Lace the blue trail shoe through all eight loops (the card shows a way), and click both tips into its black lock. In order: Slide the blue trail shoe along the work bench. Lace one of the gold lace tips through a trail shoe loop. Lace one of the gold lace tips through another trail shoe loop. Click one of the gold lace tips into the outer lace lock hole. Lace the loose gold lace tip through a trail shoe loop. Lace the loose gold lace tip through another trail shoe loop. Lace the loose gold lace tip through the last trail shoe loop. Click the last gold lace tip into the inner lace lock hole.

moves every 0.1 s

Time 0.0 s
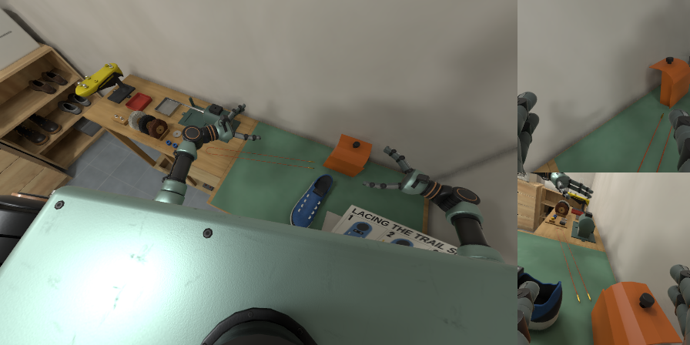C566 R615648321426522563553461575126t500425646i512574647m488574647e617605222 L493643372586519547543520412126t500575645i512426647m488426647e429627266 E510565

R499499499 L499499499
B499500503
B498501510
B495502521
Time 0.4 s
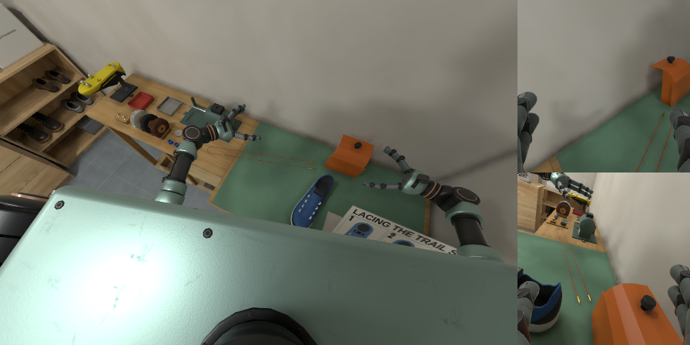C566 R614648321426522563553461575126t500425646i512574647m488574647e617605222 L492643372586519547543520412126t500575645i512426647m488426647e429627267 E510565

B492503531
B489503542
B488503551
B486504560
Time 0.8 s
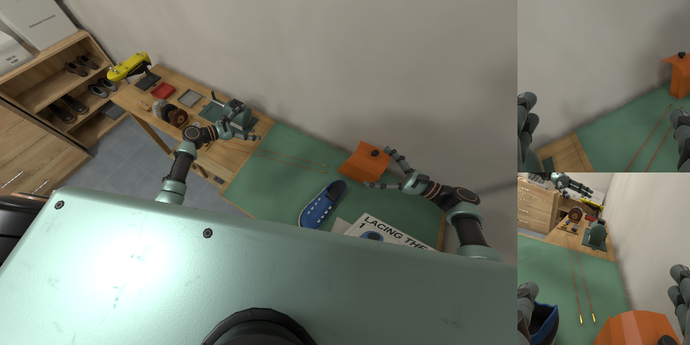C566 R615648321426522563553461575126t500425646i512574647m488574647e617605220 L493643372586519546543520412126t500575645i512426647m488426647e431627268 E510565

B483505568
B482505573
B481505578
B480505583
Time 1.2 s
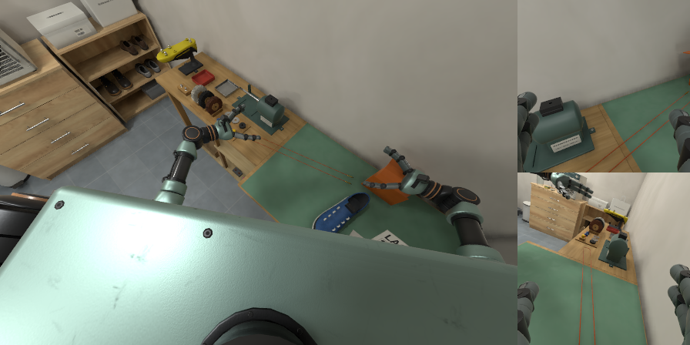C566 R615648321426522563553461575126t500425646i512574647m488574647e618605219 L493643372586519546543520412126t500575645i512426647m488426647e431627269 E510565

B479506586
B479506585
B479506585
B480505583
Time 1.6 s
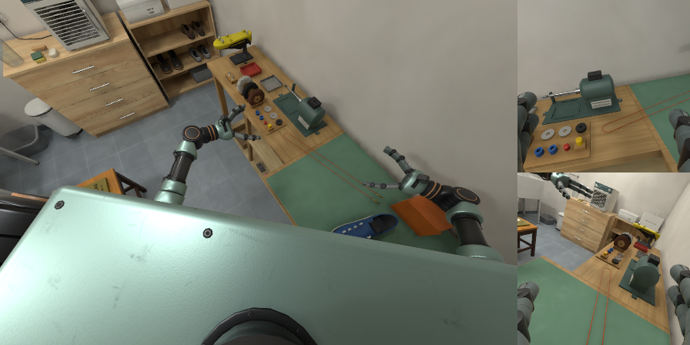C566 R615648321426522563553461575126t500425646i512574647m488574647e618605219 L493643372586519546543520412126t500575645i512426647m488426647e431627269 E510565

B481505579
B482505574
B483505569
B485504563
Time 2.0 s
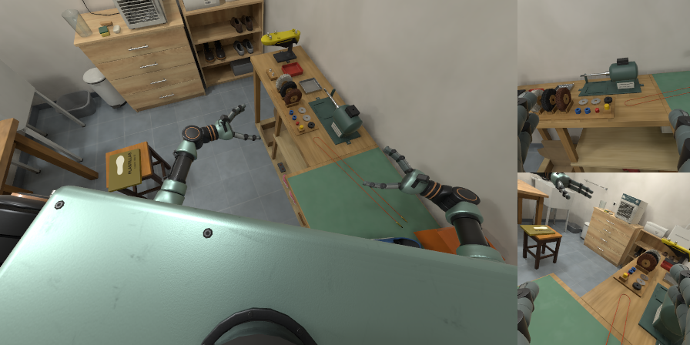C566 R615648321426522563553461575126t500425646i512574647m488574647e618605220 L493643372586519546543520412126t500575645i512426647m488426647e431627268 E510565

B487504553
B489503544
B491503534
R500499499 B494502524
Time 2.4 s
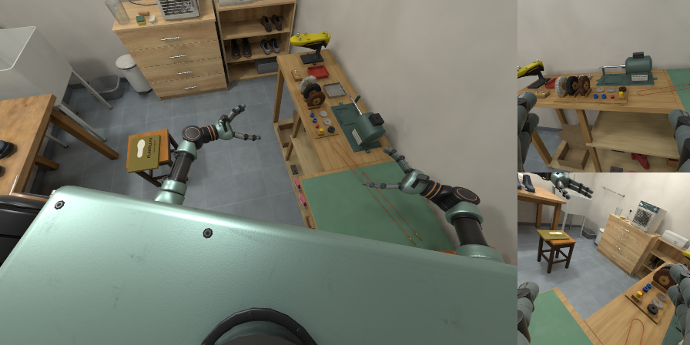C566 R615648321426522563553461575126t500425646i512574647m488574647e618605222 L493643372586519546543520412126t500575645i512426647m488426647e430627267 E510565

B497501513
hold
hold
hold
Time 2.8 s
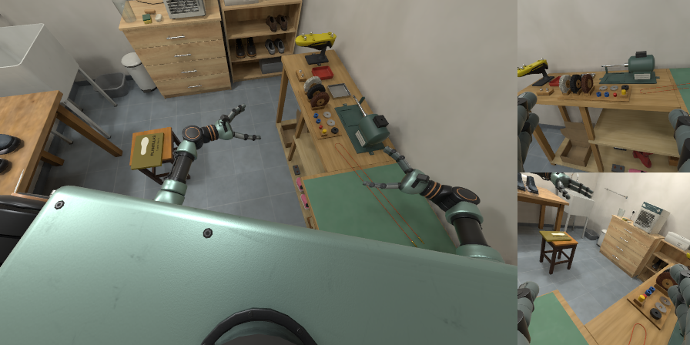C566 R615648321426522563553461575126t500425646i512574647m488574647e617605222 L493643372586519546543520412126t500575645i512426647m488426647e429627266 E510565

hold
hold
hold
hold
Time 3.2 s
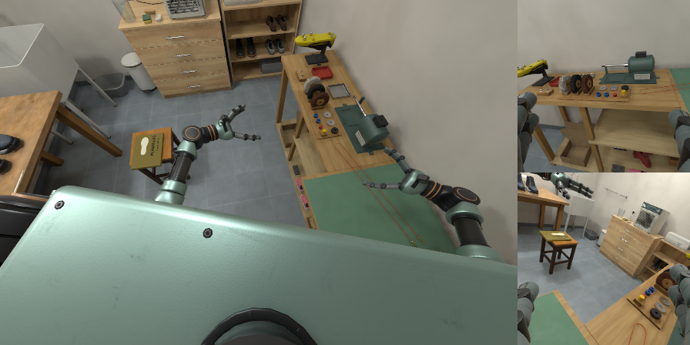C566 R615648321426522563553461575126t500425646i512574647m488574647e617605222 L493643372586519547543520412126t500575645i512426647m488426647e429627266 E510565

hold
E498500
E485498
E459496
E426492
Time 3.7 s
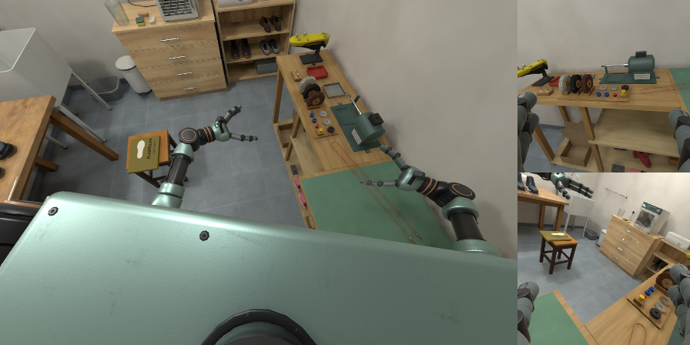C566 R610648326423522560549461578126t500425646i512574647m488574647e617605228 L486643371584519551547520414126t500575645i512426647m488426647e428627262 E507565

E392488
E365485
E347484
E343483
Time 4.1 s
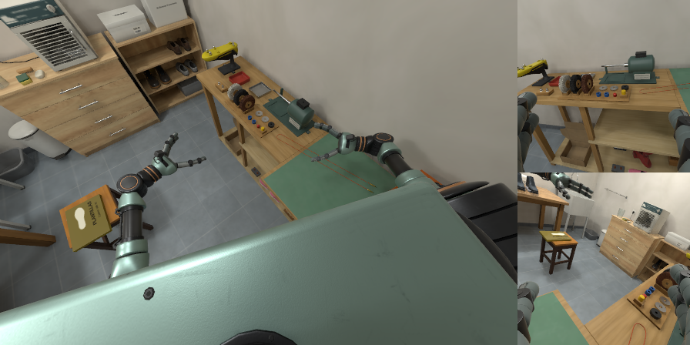C563 R552649367404522515506461592126t500425646i512574647m488574647e606606284 L422644346549519585583520447126t500575645i512426647m488426647e423628223 E479562

E350484
E367486
E394489
E430492
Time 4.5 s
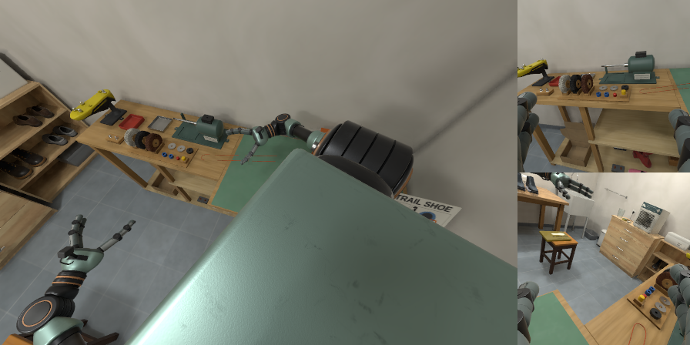C559 R470650372411522459454461580126t500425646i512574647m488574647e561607333 L372645283494519598598520502126t500575645i512426647m488426647e441629181 E445558

hold
hold
hold
hold
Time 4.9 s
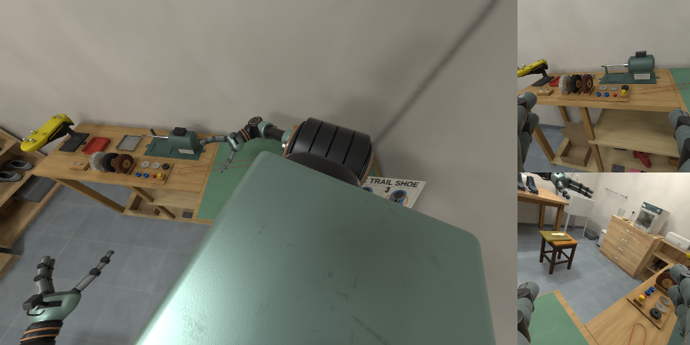C558 R452651367417522448444461573126t500425646i512574647m488574647e547608340 L367645266482519596597520514126t500575645i512426647m488426647e449629174 E438557

hold
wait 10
R502501496500499499500
R508511485501497494500
R516523472502494487500
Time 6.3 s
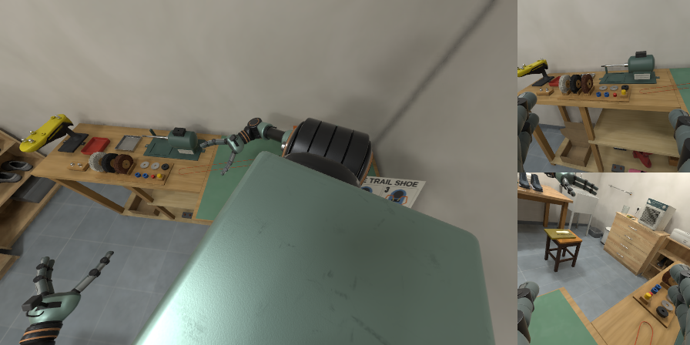C558 R454654363420527446440464571126t500425646i512574647m488574647e548608339 L367646266482519596597520514126t500575645i512426647m488426647e449629173 E438557

R523532465503491483500
R528535464504490481500
R533537464506490480500
R537537464508490479500
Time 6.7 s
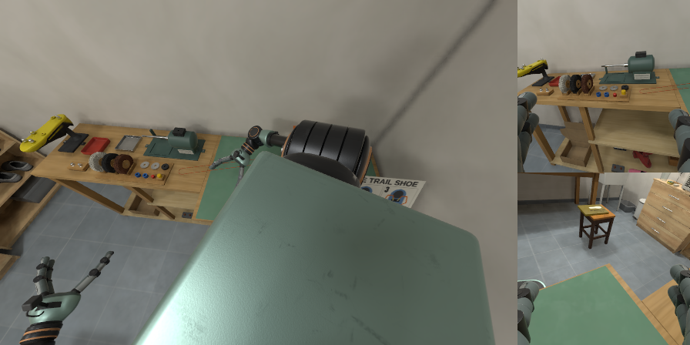C558 R466670348438550439423478560126t500425646i512574647m488574647e555608335 L367646266482519596597520514126t500575645i512426647m488426647e449629174 E438557

R543538464509490478500
R547538465510490477500
R550536468512490477500
R553535470514490477500
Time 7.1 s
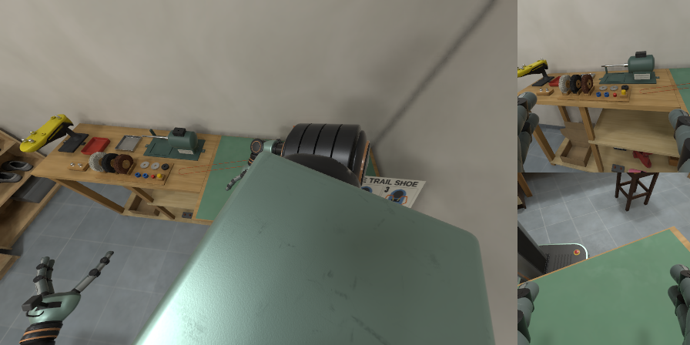C558 R486686335467574442412497547126t500425646i512574647m488574647e563607330 L367645266482519596597520514126t500575645i512426647m488426647e449629174 E438557

R556533473516490478500
R556529477518491479500
R556523481521492481500
R555517485523492482500
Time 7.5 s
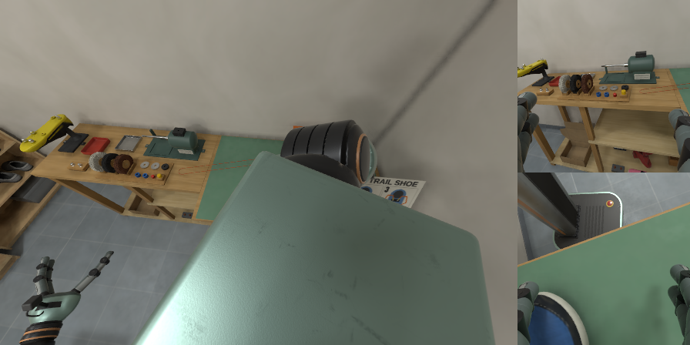C558 R509698326497592462408512538126t500425646i512574647m488574647e573605323 L367646266482519596597520514126t500575645i512426647m488426647e449629174 E438557

R551509491525493485500
R547502496528493487500
R540491502530494491500
R534481506532495494500
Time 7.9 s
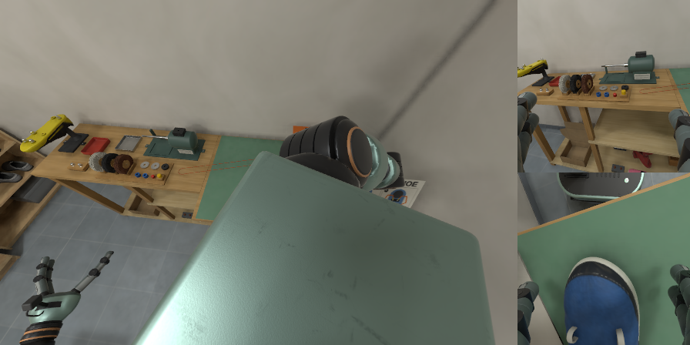C558 R528697326514599501407513535126t500425646i512574647m488574647e584600312 L366646266482519596597520514126t500575645i512426647m488426647e448629174 E438557

R526469511534496498500
R519462513534497501500
R510470510524498501500
R504486504
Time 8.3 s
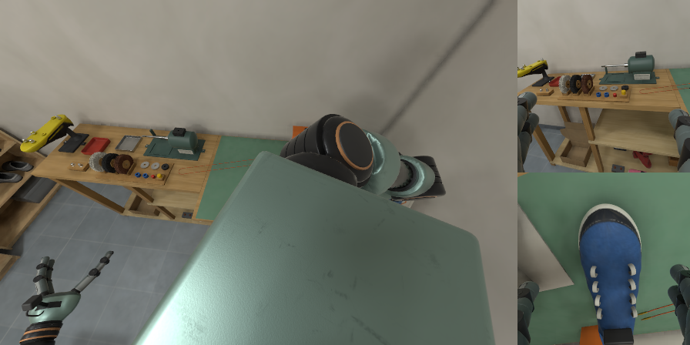C558 R534685332514592538406500535126t500425646i512574647m488574647e593591301 L366645266482519596597520514126t500575645i512426647m488426647e448629175 E438557

hold
hold
R499521510500499500500
R498541518500498500500
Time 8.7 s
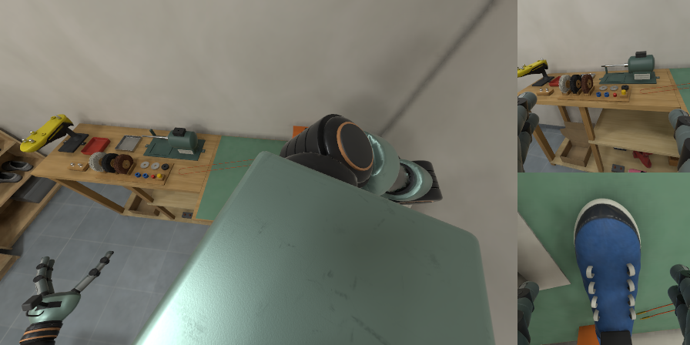C558 R534691334514591538406500534126t500425646i512574647m488574647e593593299 L366646266482519596597520514126t500575645i512426647m488426647e448629174 E438557

R499546519500498500500
R500537515500498500500
R502528511
R503520508
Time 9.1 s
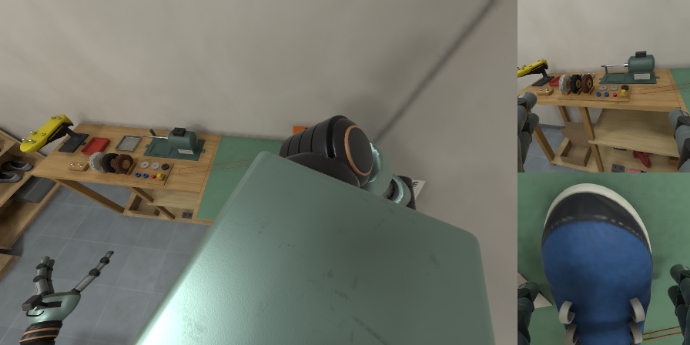C558 R534705340513591539405501532126t500425646i512574647m488574647e586603295 L366646266482519596597520514126t500575645i512426647m488426647e448629174 E438557

R502511504
R501503501
hold
hold
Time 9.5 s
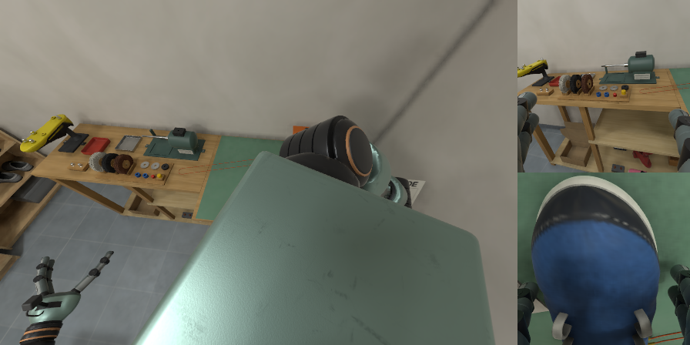C558 R534707341513591539405500532126t500425646i512574647m488574647e584605295 L366646266482519596597520514126t500575645i512426647m488426647e448629174 E438557

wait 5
Rt500508500i500492500m500492500
Rt500512500i500488500m500488500
Rt500511500i500489500m500489500
Rt500509499i500490499m500490499
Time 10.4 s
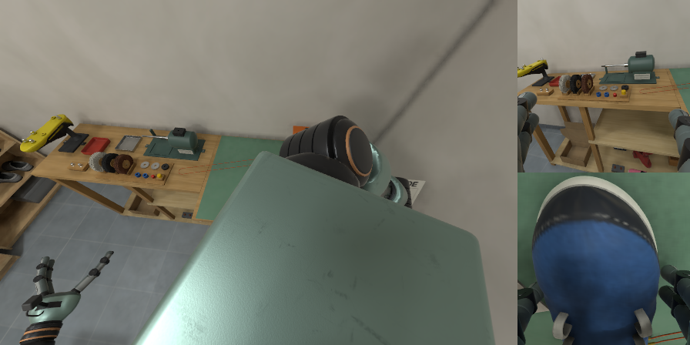C558 R534707341513591539405500532110t500436646i512563647m488563647e585605295 L366645266482519596597520514126t500575645i512426647m488426647e448629174 E438557

Rt500507500i500489500m500489500
Rt500506500i500489500m500489500
Rt500502500i500501500m500488500
R501499499t500499501i500497500m500498500
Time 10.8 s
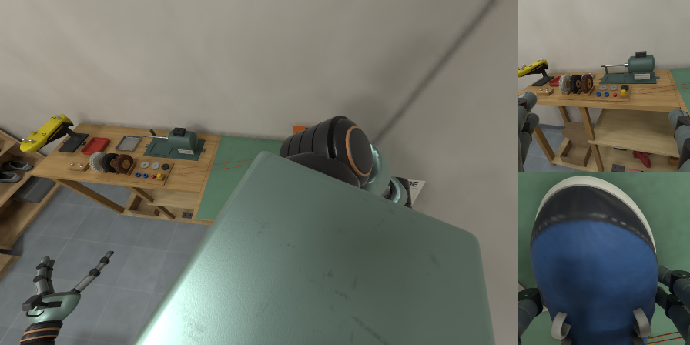C558 R534707341513591539405500532098t500440645i512557647m488553647e585605295 L367646266482519596597520514126t500575645i512426647m488426647e448629174 E438557

Rt500509502i500491501m500494501
Rt500518502i500484501m500488501
Rt500520502i500484501m500486501
Rt500522500i500481500m500482499
Rt500522500
R501500500500500501500
Ri500481500
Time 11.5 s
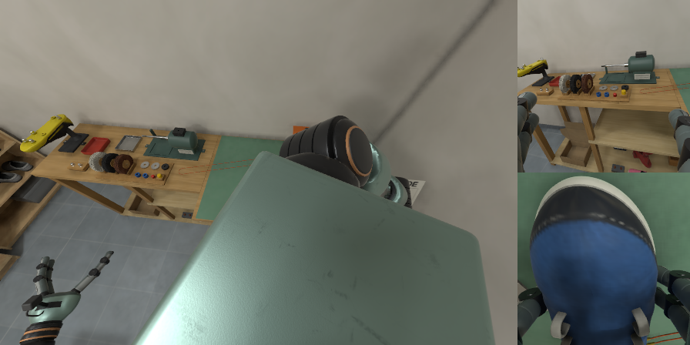C558 R534707341513591538405500532095t500441646i512554647m488552647e585605295 L367646266482519596597520514126t500575645i512426647m488426647e448629174 E438557

hold
R496497500
R488493501
R474492502
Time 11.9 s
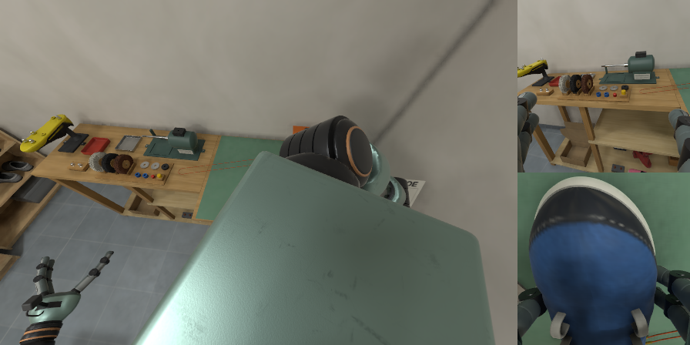C558 R531706341513591538405500532095t500441646i512554647m488552647e584605296 L366645266482519596597520514126t500575645i512426647m488426647e448629174 E438557

R460493503
R450495503
R448496503
R449498503
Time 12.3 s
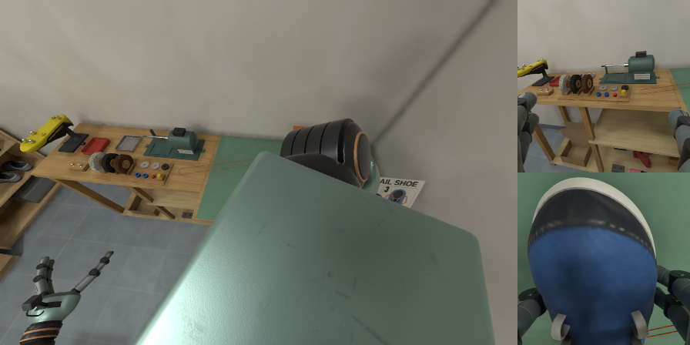C558 R512704343513592538405500532095t500441646i512554647m488552647e572616292 L366645266481519596597520515126t500575645i512426647m488426647e448629174 E438557

R450498504
R451499503
R450500504
R458502503
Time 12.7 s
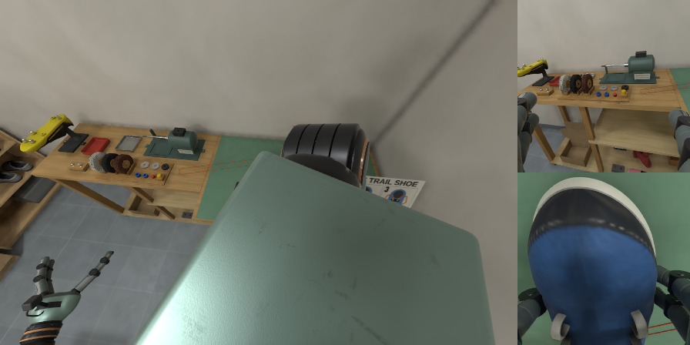C558 R492705345513592538405500532095t500441646i512554647m488552647e554627288 L367646266481519596597520515126t500575645i512426647m488426647e448629174 E438557

R470504502
R484504500
R494502499
hold
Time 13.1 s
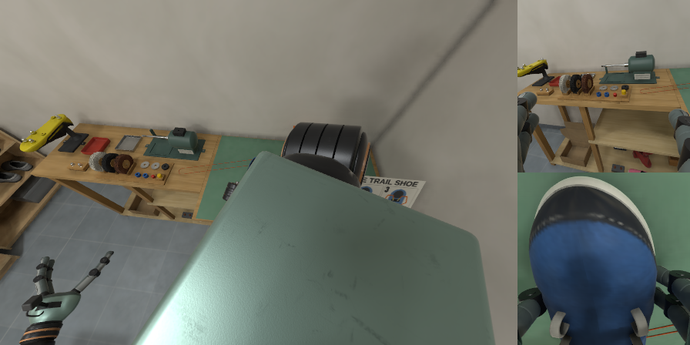C558 R485707346513591538405500532095t500441646i512554647m488552646e545630287 L367646266482519596597520515126t500575645i512426647m488426647e449629174 E438557

hold
hold
Rt500511501i500491501m500492501
Rt500501500i500500501m500500501
R501499500t500499500i500502500m500502500
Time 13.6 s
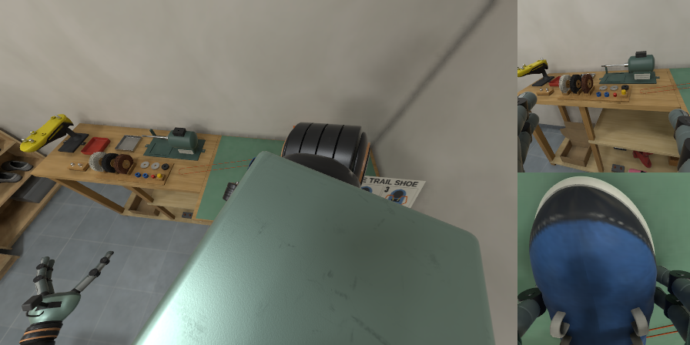C558 R485707346513591538405500532097t500440646i512555647m488553647e545630287 L367646266482519596597520514126t500575645i512426647m488426647e449629174 E438557

Rt500497500i500502500m500502500
Rt500496500i500503500m500503500
Rt500493500i500507500m500509500
Ri500509500m500511500
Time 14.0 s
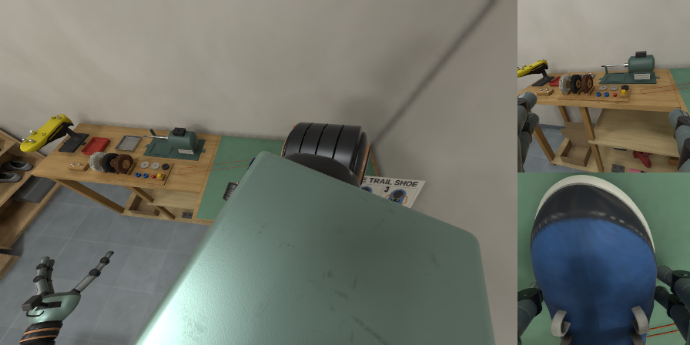C558 R485707346513591539405500532109t500434646i512560647m488559647e545630287 L367646266482519596597520514126t500575645i512426647m488426647e449629174 E438557

Rt500497500
hold
Rt500501500
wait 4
R500495498
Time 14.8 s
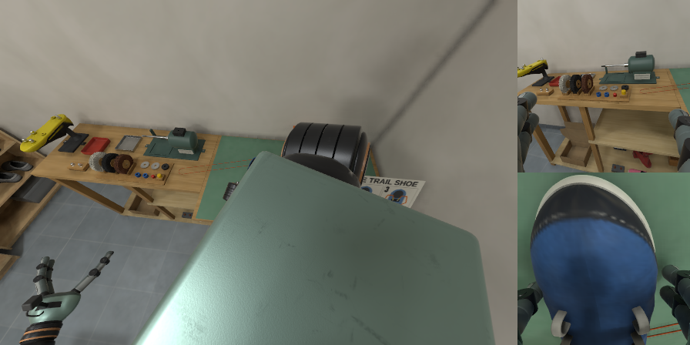C558 R485707346513591538405500532116t500433646i512566647m488565647e545630287 L367646266482519596597520514126t500575645i512426647m488426647e449629174 E438557

R499488494
R498481491
R497476490
R496471489
